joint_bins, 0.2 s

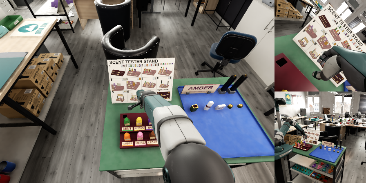R joints -95 43 89 11 -1, -16 657 119, 1 0 -100, -11 99 0, 34, tips 15 22 124, 21 71 126, 4 72 125. Torso joints 692. Base. Head 87 53. Camera -58 248 776, 3 61 -80, 100 -5 0

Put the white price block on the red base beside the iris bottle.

128 128 128 128 128 91 128 128 128 128 128 128 128 128 128 128 164 128 128 128 128
